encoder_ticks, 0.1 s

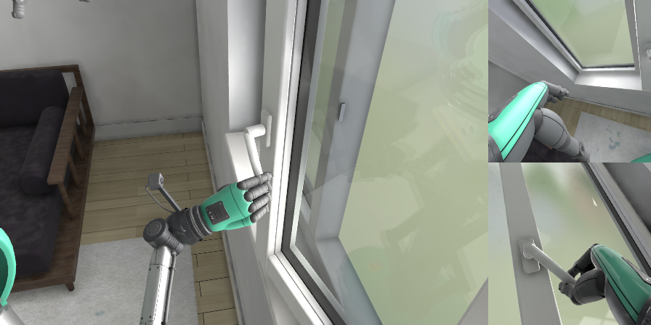R joints -1 49 -16 124 114 75 -44, 490 -378 1248, 96 -27 -2, -17 -68 72, 0, tips 19 35 124, 18 46 124, 6 45 63, -10 43 56, -22 41 51. L joints 149 12 -90 75 -71 100 -115, 366 -38 1532, 0 0 -100, -100 0 0, 96, tips 15 12 123, 21 -106 124, 4 -106 125, -13 -107 122, -28 -104 102. Torso joints 400. Camera 10 -645 1704, 66 44 -61, 56 -83 1
2034,2606,1871,3456,3342,2906,1549,0,19,35,124,18,46,124,6,45,63,-10,43,56,-22,41,51,3740,2188,1029,2904,1239,3184,737,96,15,12,123,21,-106,124,4,-106,125,-13,-107,122,-28,-104,102,400

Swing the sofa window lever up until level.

1967,2716,1938,3499,3387,2892,1494,0,21,77,101,25,12,100,6,44,63,-11,43,56,-21,41,51,3743,2188,1031,2908,1240,3185,741,96,15,12,123,21,-106,124,4,-106,125,-13,-107,122,-28,-104,102,400
